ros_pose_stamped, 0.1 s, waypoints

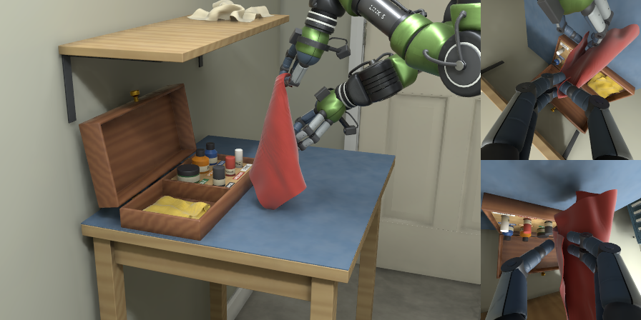R 391 -8 148, 68 36 -64, -47 88 0, 19, tips 0 -19 145, 12 17 146, -12 17 147. L 394 30 295, 50 -43 -75, -16 81 -57, 0, tips 0 3 144, 12 -2 146, -12 -2 146. Base. Camera 92 1270 559, 30 -90 -33, -95 -31 0
right_pose: {position: {x: 0.3905, y: -0.0081, z: 0.1478}, orientation: {x: -0.218, y: 0.880, z: 0.101, w: 0.409}}
right_gripper: {position: 0.0189}
right_thumb: {thumb_x: 0.0000, thumb_y: -0.0187, thumb_z: 0.1453}
right_index: {index_x: 0.0115, index_y: 0.0175, index_z: 0.1464}
right_middle: {middle_x: -0.0115, middle_y: 0.0172, middle_z: 0.1465}
left_pose: {position: {x: 0.3943, y: 0.0300, z: 0.2952}, orientation: {x: -0.156, y: 0.922, z: -0.270, w: 0.227}}
left_gripper: {position: 0.0000}
left_thumb: {thumb_x: 0.0000, thumb_y: 0.0032, thumb_z: 0.1438}
left_index: {index_x: 0.0115, index_y: -0.0019, index_z: 0.1460}
left_middle: {middle_x: -0.0115, middle_y: -0.0016, middle_z: 0.1463}
base: {forward: 0.0000, left: 0.0000, turn_left: 0.000}

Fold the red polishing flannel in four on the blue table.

right_pose: {position: {x: 0.3899, y: -0.0083, z: 0.1478}, orientation: {x: -0.221, y: 0.879, z: 0.103, w: 0.409}}
right_gripper: {position: 0.0122}
right_thumb: {thumb_x: 0.0000, thumb_y: -0.0137, thumb_z: 0.1453}
right_index: {index_x: 0.0115, index_y: 0.0125, index_z: 0.1464}
right_middle: {middle_x: -0.0115, middle_y: 0.0122, middle_z: 0.1465}
left_pose: {position: {x: 0.3939, y: 0.0294, z: 0.2954}, orientation: {x: -0.156, y: 0.922, z: -0.270, w: 0.228}}
left_thumb: {thumb_x: 0.0000, thumb_y: -0.0214, thumb_z: 0.1280}
left_index: {index_x: 0.0115, index_y: 0.0189, index_z: 0.1335}
left_middle: {middle_x: -0.0115, middle_y: 0.0208, middle_z: 0.1331}
